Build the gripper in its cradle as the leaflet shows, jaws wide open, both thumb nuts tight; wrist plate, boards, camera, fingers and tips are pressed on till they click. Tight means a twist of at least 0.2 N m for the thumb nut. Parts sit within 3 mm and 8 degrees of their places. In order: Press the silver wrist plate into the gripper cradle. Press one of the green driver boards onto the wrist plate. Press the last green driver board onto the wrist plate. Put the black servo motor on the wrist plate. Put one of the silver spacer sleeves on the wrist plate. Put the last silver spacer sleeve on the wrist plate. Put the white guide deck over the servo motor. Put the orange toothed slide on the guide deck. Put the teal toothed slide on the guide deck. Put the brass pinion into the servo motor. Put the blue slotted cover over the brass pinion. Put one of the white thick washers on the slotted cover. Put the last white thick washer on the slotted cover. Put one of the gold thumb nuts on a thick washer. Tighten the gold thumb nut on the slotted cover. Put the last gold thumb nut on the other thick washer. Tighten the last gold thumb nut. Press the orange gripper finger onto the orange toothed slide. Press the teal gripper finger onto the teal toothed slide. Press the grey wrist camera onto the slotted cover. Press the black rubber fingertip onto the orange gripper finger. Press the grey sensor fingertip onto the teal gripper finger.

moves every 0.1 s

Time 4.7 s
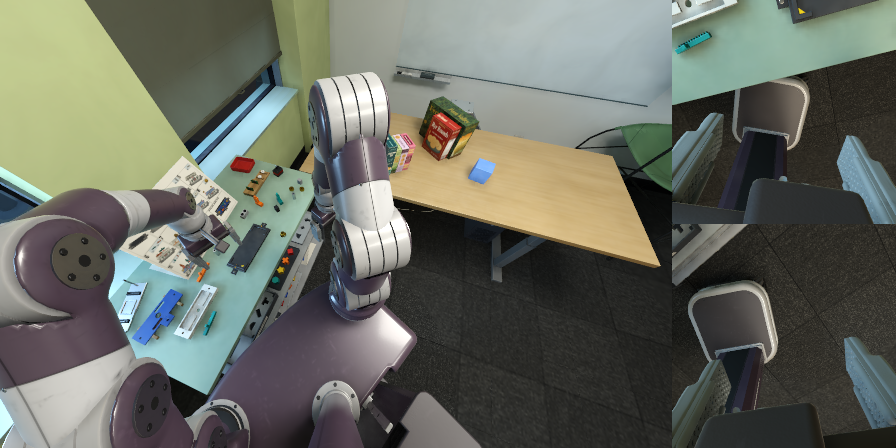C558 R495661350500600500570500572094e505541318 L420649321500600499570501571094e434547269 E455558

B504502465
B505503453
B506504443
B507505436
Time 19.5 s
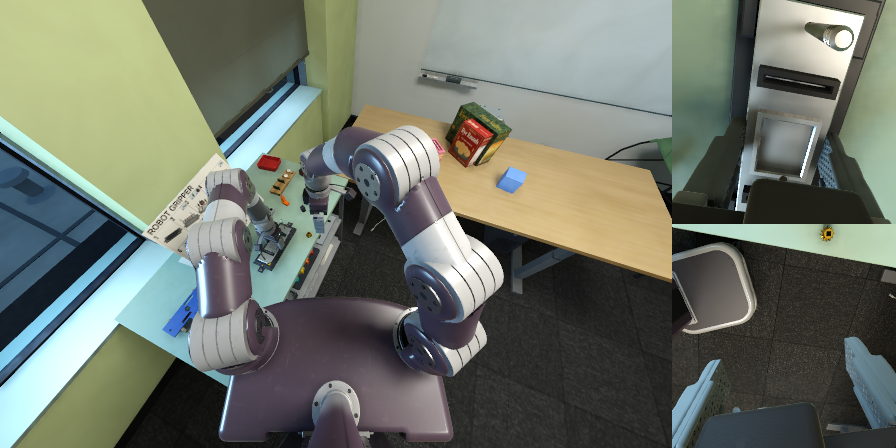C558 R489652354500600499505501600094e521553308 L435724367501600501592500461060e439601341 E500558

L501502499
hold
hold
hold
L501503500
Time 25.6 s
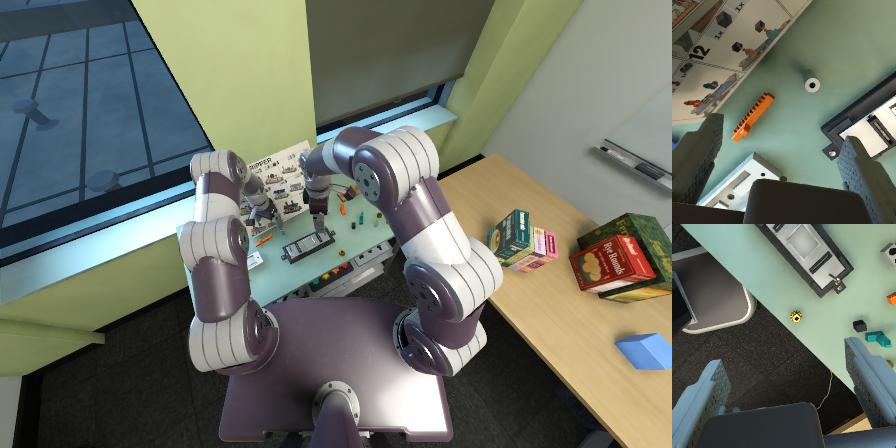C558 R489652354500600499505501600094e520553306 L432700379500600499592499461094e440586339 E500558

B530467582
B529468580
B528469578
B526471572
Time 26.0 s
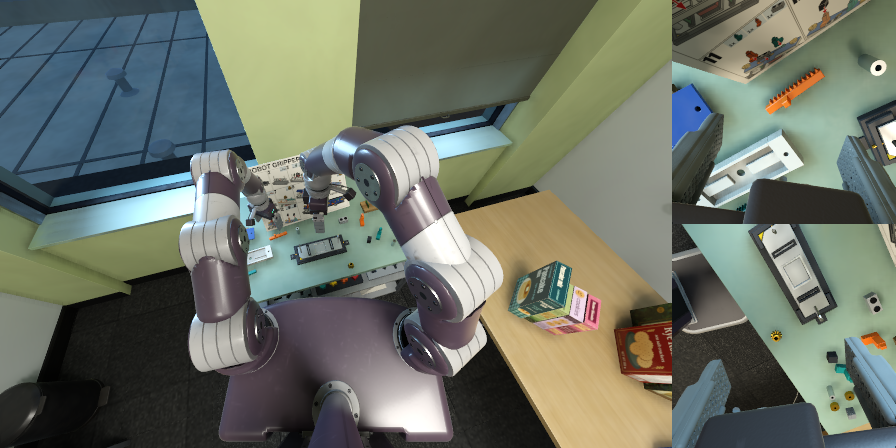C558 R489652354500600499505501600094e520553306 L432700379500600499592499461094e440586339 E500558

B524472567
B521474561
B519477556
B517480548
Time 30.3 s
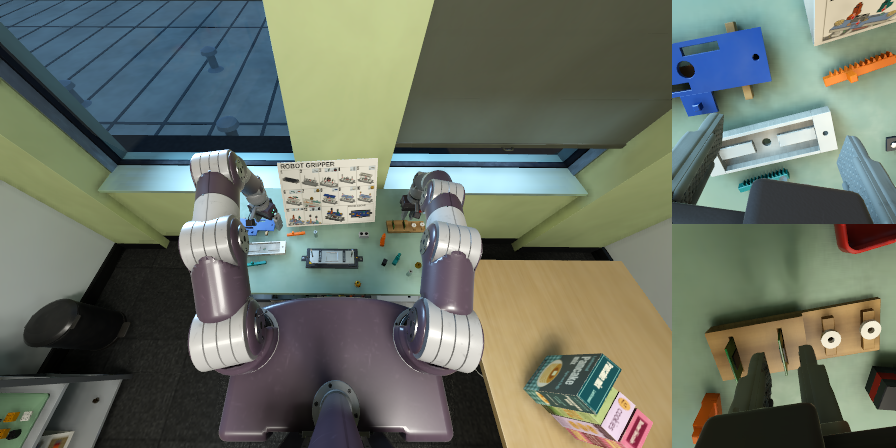C558 R580711395500600500600500504025e567611341 L432700379500600499592499461094e439586338 E500558

R499498500
hold
R499499499
hold
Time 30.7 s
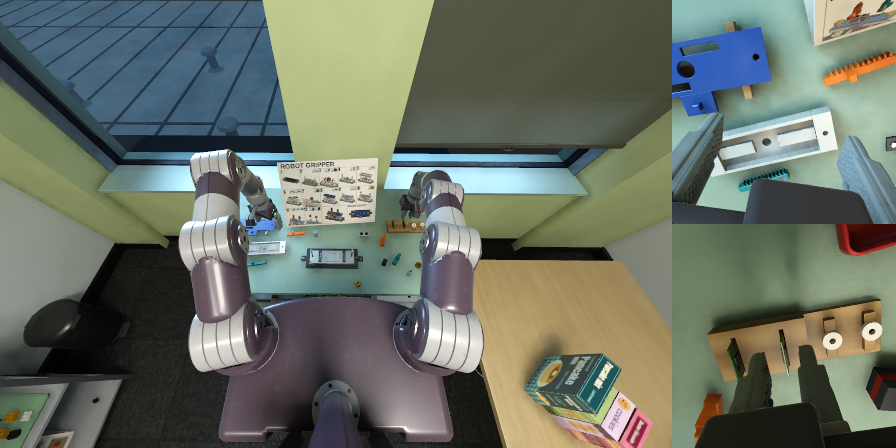C558 R579711395500600500600500504025e567611341 L432700379500600499592499461094e439586338 E500558

R499502496
R499506491
R499513489
R499522491
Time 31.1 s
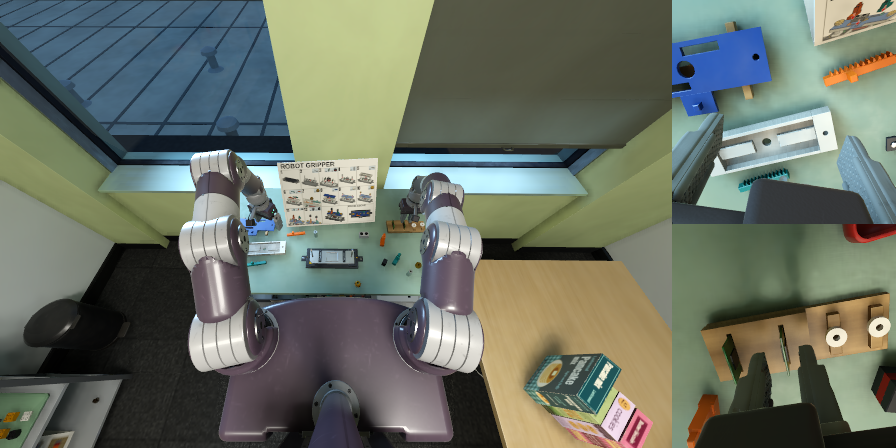C558 R579715392500600500600500504025e567611341 L432700379500600499592499461094e439586338 E500558

R499525494
R500520497
R500512499
R500504499
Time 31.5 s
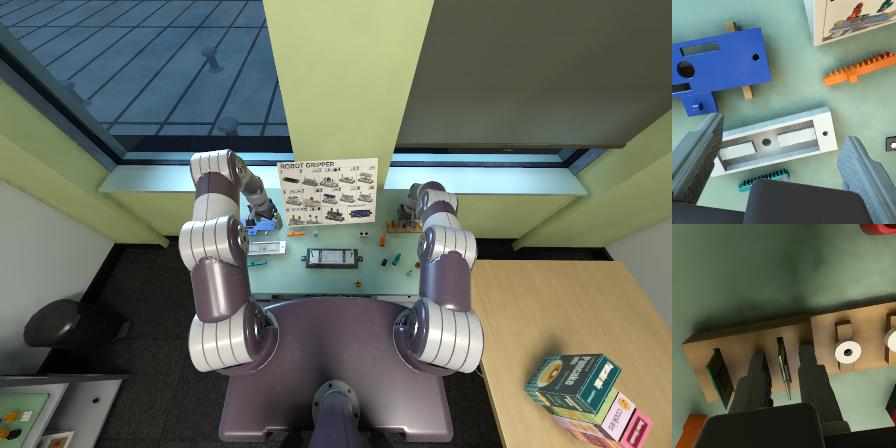C558 R579723392500600499600500504025e567619340 L432700379500600499592499461094e439586338 E500558

hold
hold
R500499499500500500475
hold
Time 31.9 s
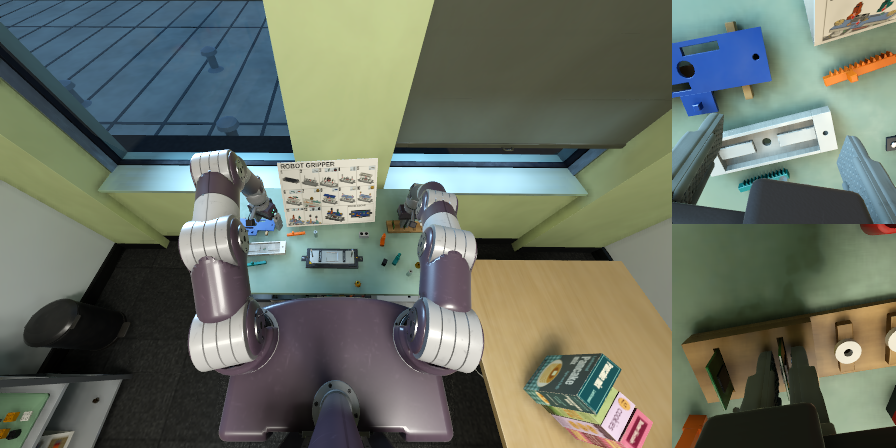C558 R579723392500600500600500504004e567619341 L432700379500600499592499461094e439586338 E500558

hold
hold
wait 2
R499492499
R499484498
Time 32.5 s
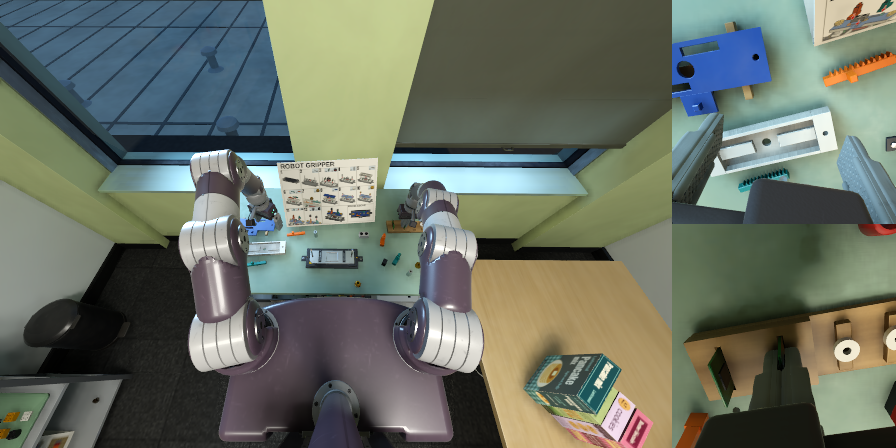C558 R579721392500600500600500504004e567618340 L432700379500600499592499461094e439586338 E500558

R496478496
R490476493
R479474487499501500500
R467472482
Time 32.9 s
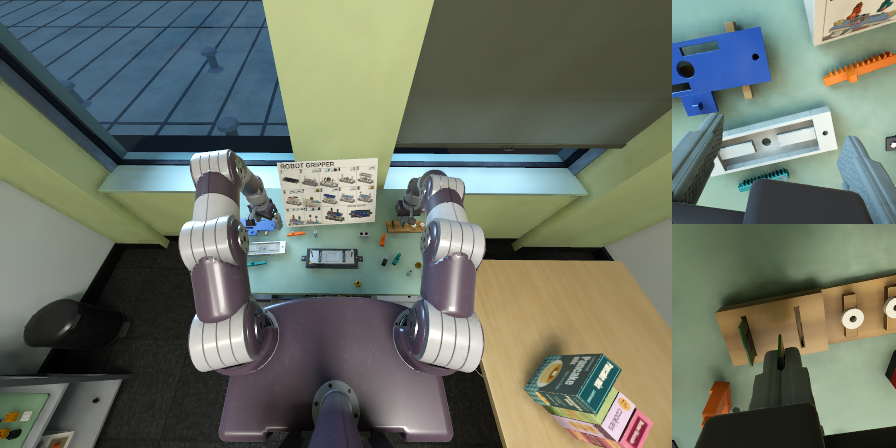C558 R573711388500600500600500503004e565606340 L432700379500600499592499461094e439586338 E500558

R457472476
R452474472
R449477471499501501500
R448480470
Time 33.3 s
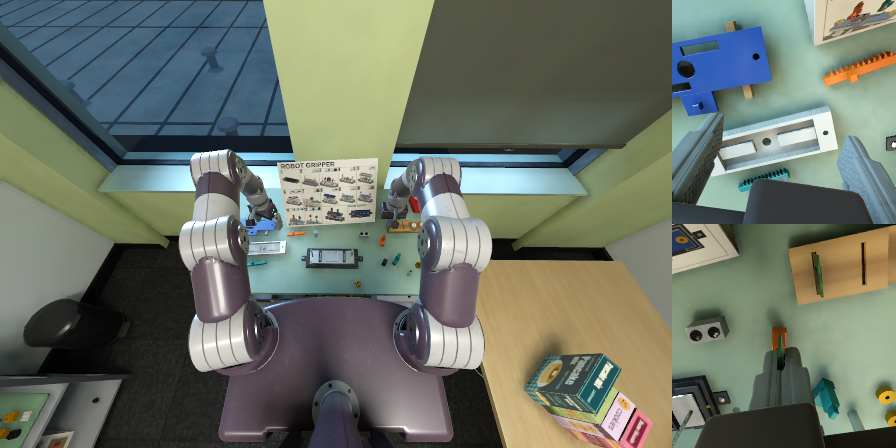C558 R553701377500600500600500502004e554588337 L432700379500600499592499461094e440586339 E500558

R448483470
R446485469499501501500
R446488469
R446491469
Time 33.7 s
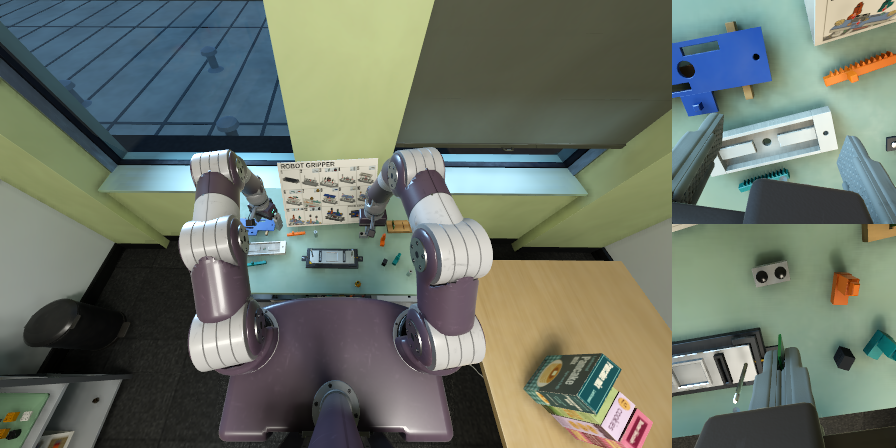C558 R531695365500600500600500501004e539578331 L432700379500600499592499461094e440586339 E500558

R446498469
R447505470499501500500
R458520476
R470534483
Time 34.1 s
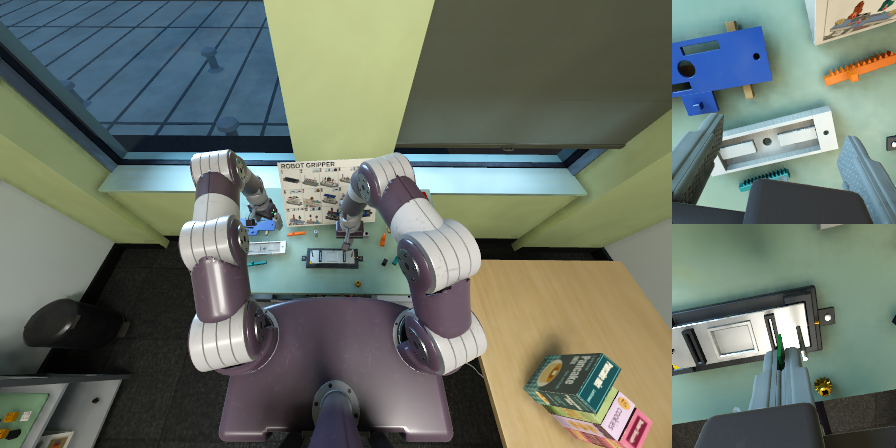C558 R512701354501600499600499500004e525578327 L432700379500600499592499461094e440586339 E500558

R484540490
R495536496
R501526499
R501517499501500501500
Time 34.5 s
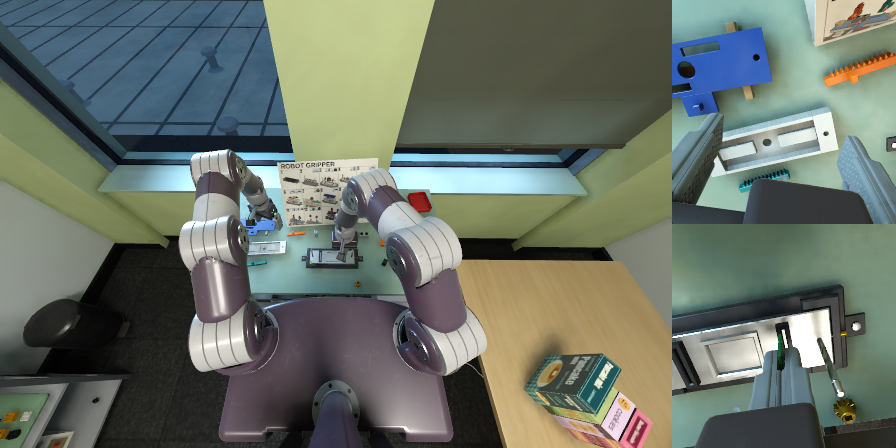C558 R509714352501600499600499500004e520591329 L432700379500600499592499461094e440586338 E500558

R501508499
hold
hold
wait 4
R501500499
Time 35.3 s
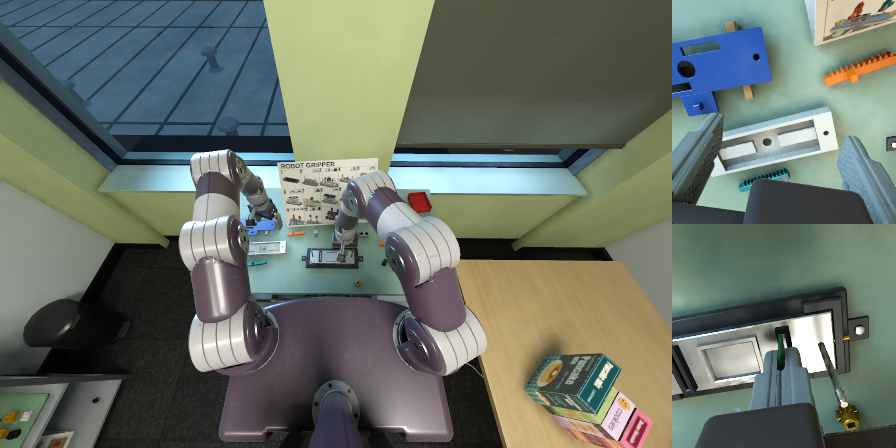C558 R509715352500600499600500500004e520593330 L432700379500600499592499461094e440586339 E500558

hold
hold
hold
R501500497
R501500495
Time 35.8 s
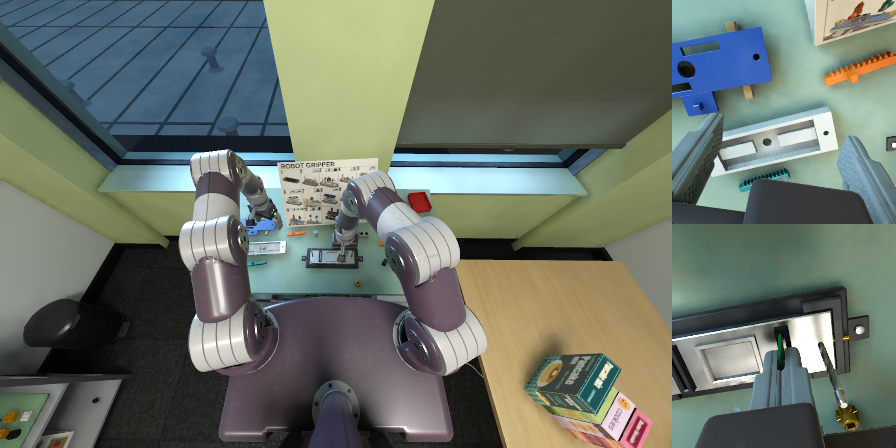C558 R510716352500600499600500500004e520593329 L432700379500600499592499461094e440586339 E500558

R501501495
R501502496
R501503498
R501502500
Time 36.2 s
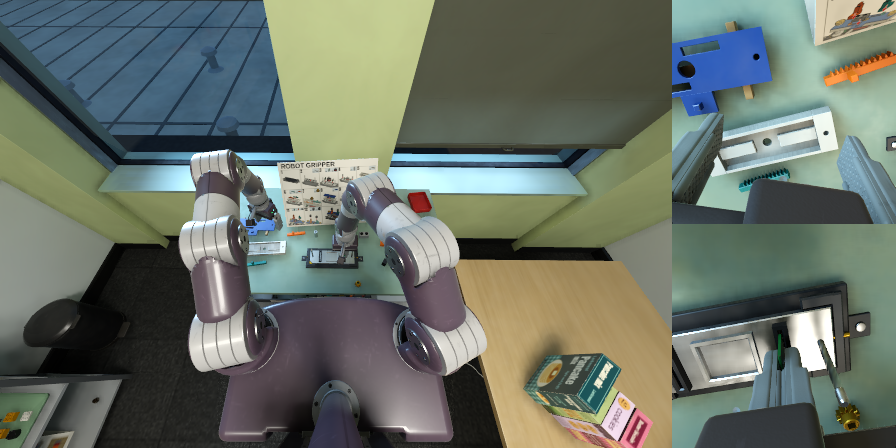C558 R510717351500600499600500500004e520594329 L432700379500600499592499461094e440586339 E500558

R501502500
R501502500
R501504499
R501505499
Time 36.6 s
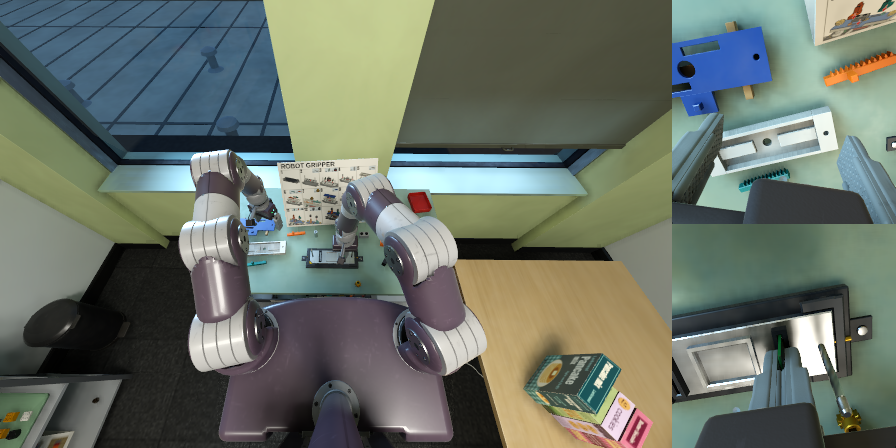C558 R510719351500600499600500500004e520595330 L432700379500600499592499461094e440586339 E500558

R501503499
hold
R501501499
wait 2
R501503499
R500506499
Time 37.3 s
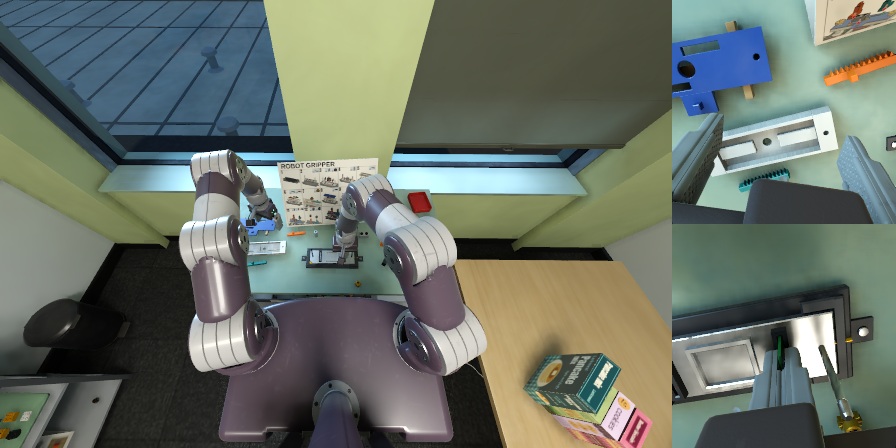C558 R510719351500600499600500500004e520596330 L432700379500600499592499461094e440586339 E500558

R500508499
R500510499
hold
hold
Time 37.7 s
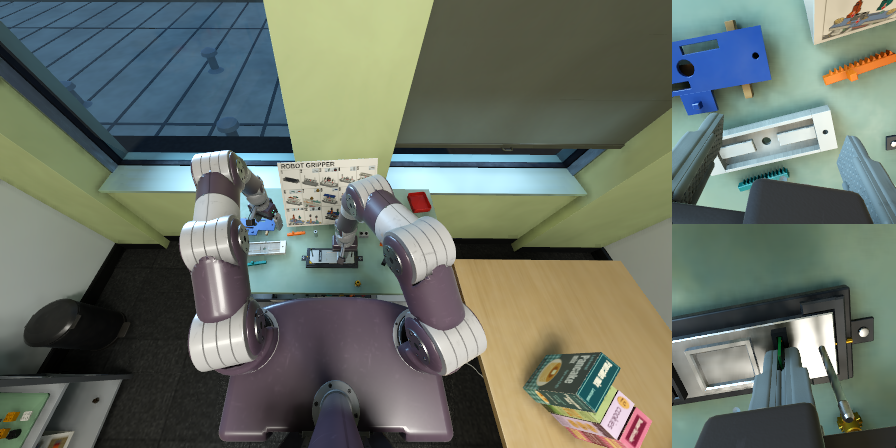C558 R509719352500600499600500500004e520596331 L432700380500600499592499461094e440587340 E500558

R501506499
R501504499
R501503499
hold
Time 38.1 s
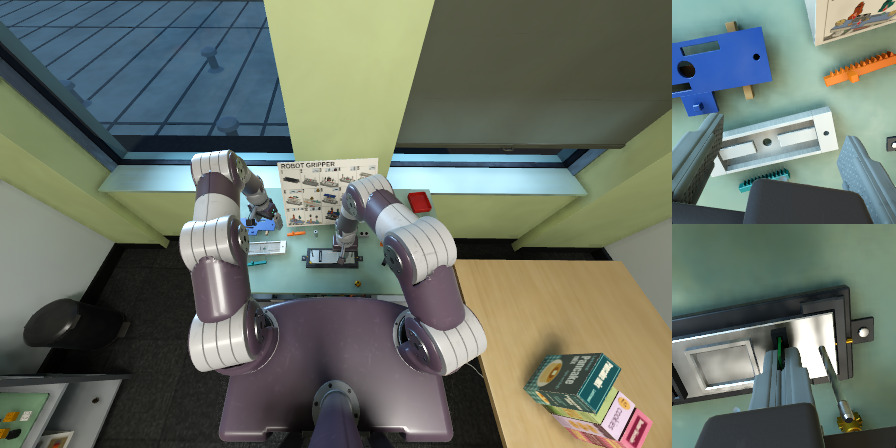C558 R510719352500600499600500500004e520596330 L432700379500600499592499461094e440586339 E500558

hold
R500500499
R500498499
R500497499
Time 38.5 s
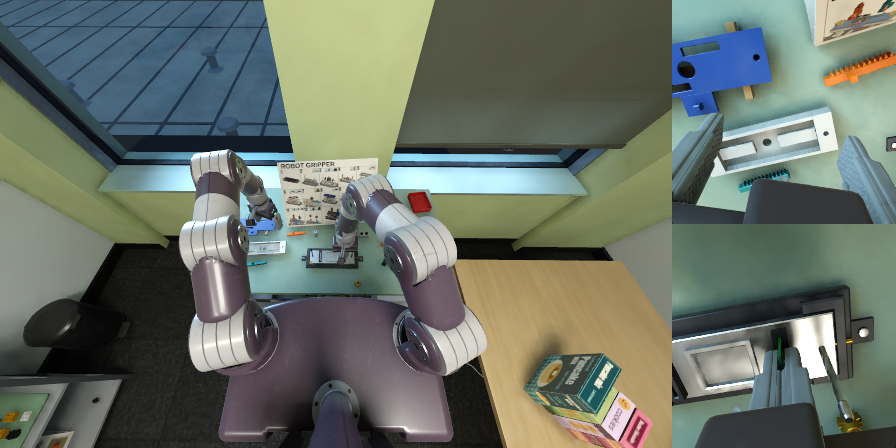C558 R510719351500600499600500500004e520596330 L432700379500600499592499461094e440586338 E500558

hold
hold
R500498499
R500499499500500501513
R500500499
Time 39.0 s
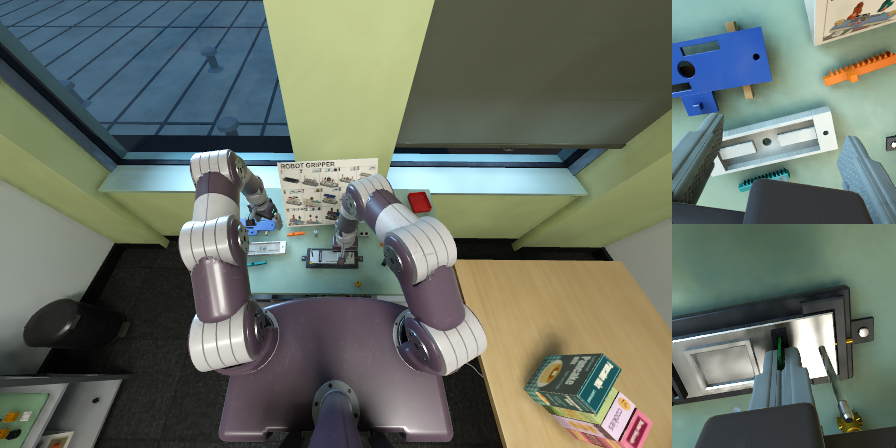C558 R510719351500600499600500500012e520596330 L432700379500600499592499461094e440586338 E500558

R501500498500500500500
hold
R501498499
R501491499
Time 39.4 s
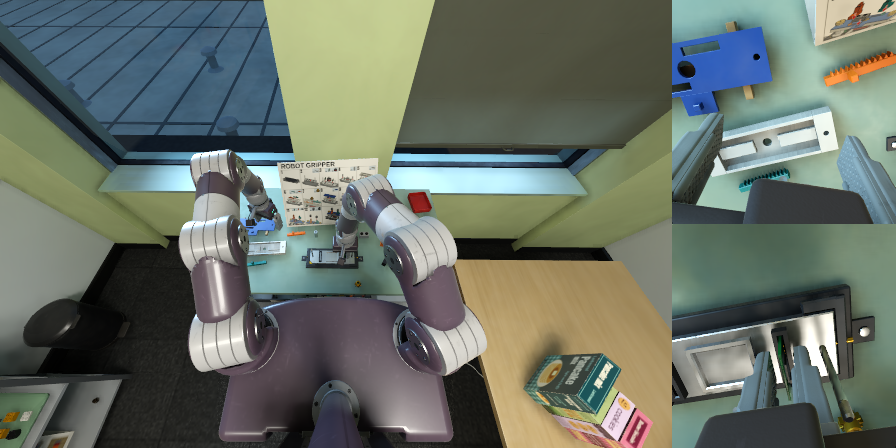C558 R510719351500600499600500500017e520596330 L432700379500600499592499461094e440586339 E500558

R501481499
R501468499
R503458501
R517459510
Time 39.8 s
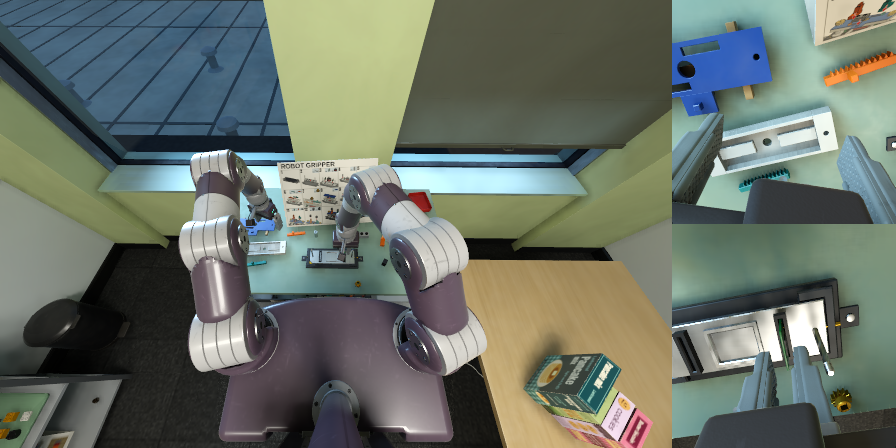C558 R510707351500600500600500500017e522585327 L432700379500600499592499461094e440586339 E500558

R533467521
R546481530500499500500
R552494535
R555502536
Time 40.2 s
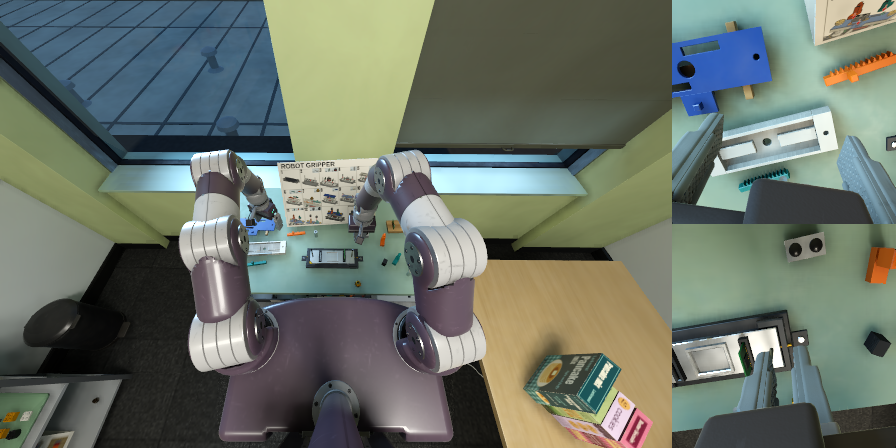C558 R526698363499600500600501501017e535579330 L432700379500600499592499461094e440586339 E500558

R554505536500499499508
R553507535
R553509535
R552511535
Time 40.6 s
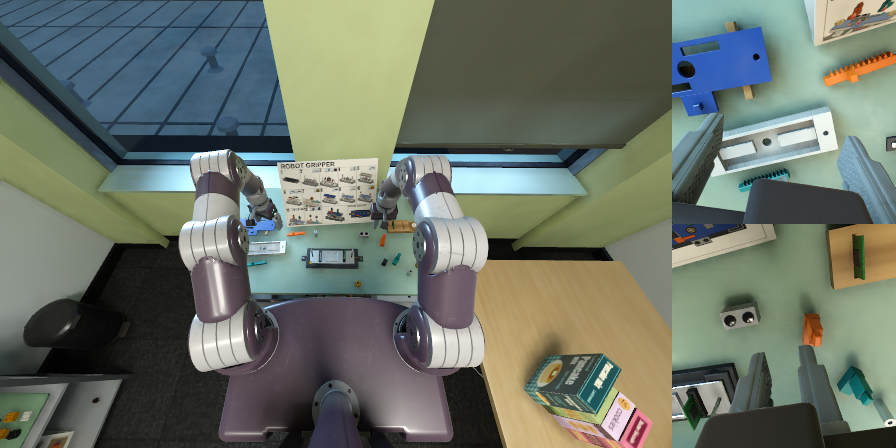C558 R548701379499600499600501502025e549588337 L432700379500600499592499461094e440586338 E500558

R549513532501499499500
R543515527
R533515521
R520514513
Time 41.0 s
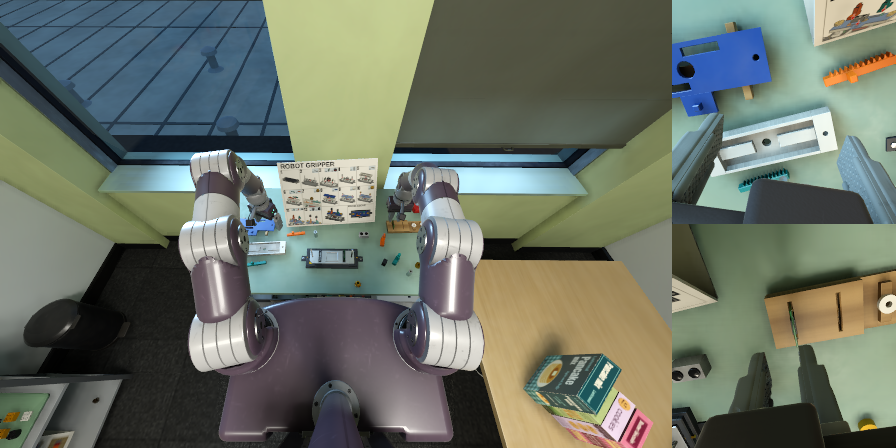C558 R565707390499600499600501503025e559601341 L432700379500600499592499461094e439586338 E500558

R510513505
hold
R501502500
hold
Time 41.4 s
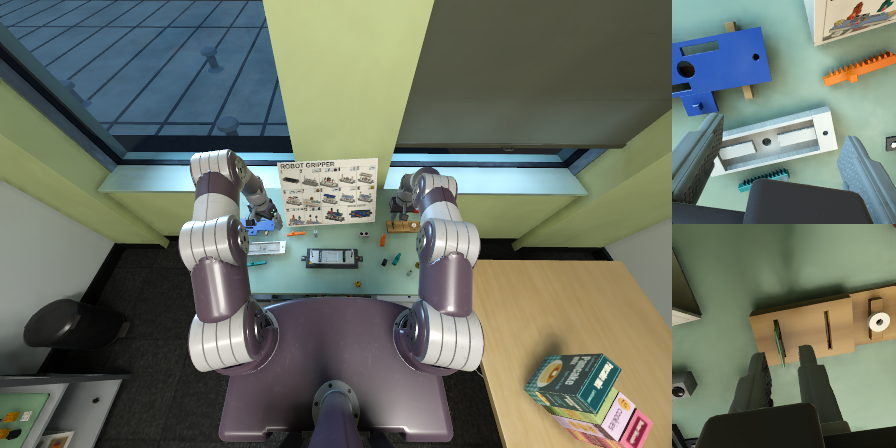C558 R568711392500600500600500503025e561605341 L432700379500600499592499461094e439586338 E500558

hold
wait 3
R499499499
hold
hold
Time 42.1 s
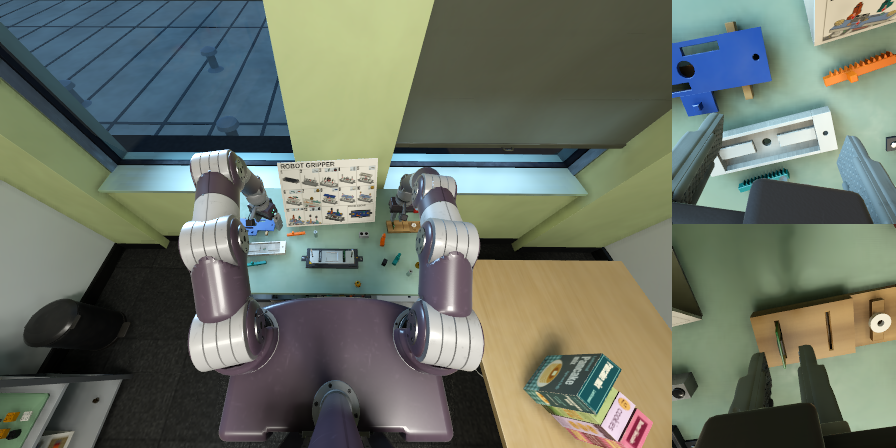C558 R567711392500600500600500503025e561606341 L432700379500600499592499461094e439586338 E500558

hold
R498505497500499500500
R497513496
R497521496
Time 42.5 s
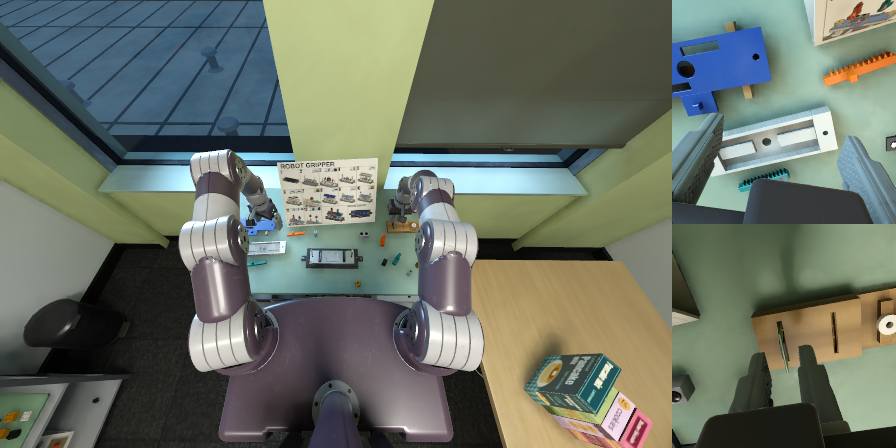C558 R567715392500600500600500504025e560608342 L432700379500600499592499461094e439586338 E500558

R499524498
R500520498
R500514498
R500506499
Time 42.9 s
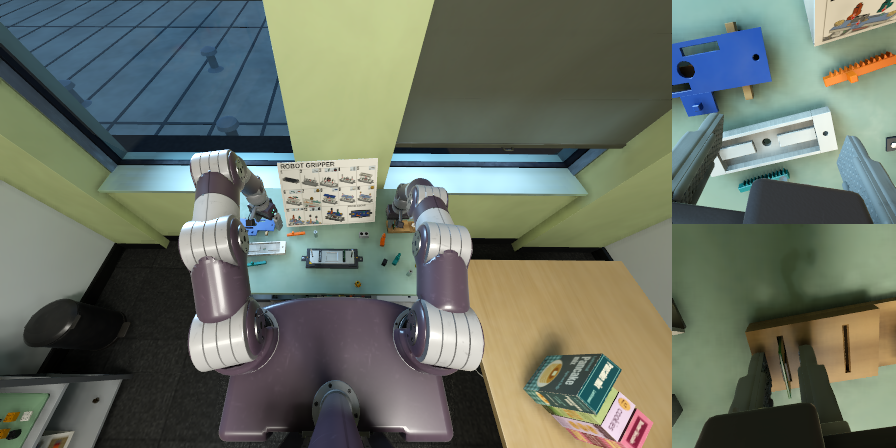C558 R566723391500600500600500504025e560616342 L432700379500600499592499461094e439586338 E500558

hold
hold
R500499499500500500475
hold
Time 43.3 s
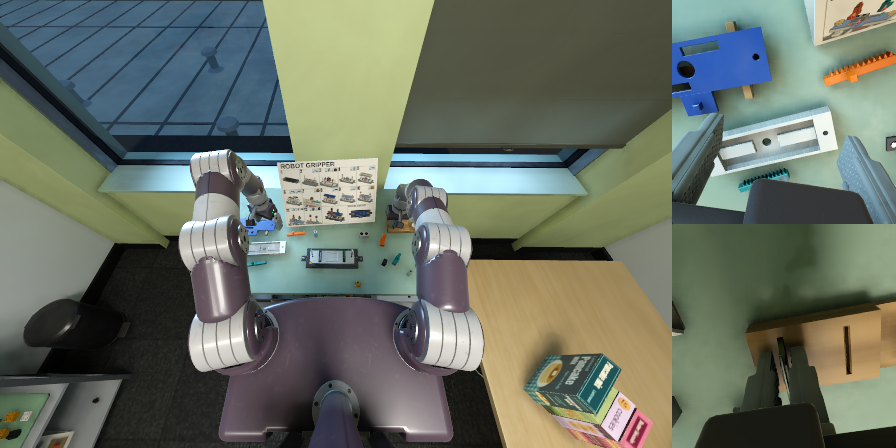C558 R566723391500600500600500504004e560616342 L432700379500600499592499461094e439586338 E500558

hold
hold
hold
hold
R500491499
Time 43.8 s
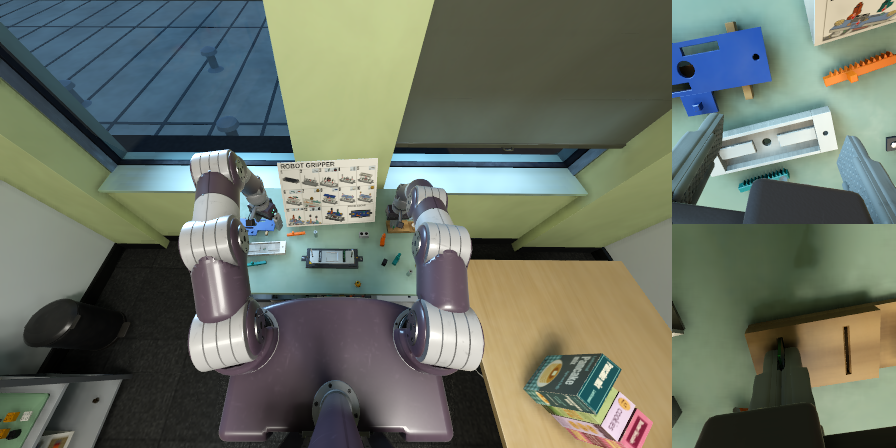C558 R566723391500600500600500504004e560616342 L432700379500600499592499461094e439586338 E500558

R499483498
R496476497
R490473494
R476470488
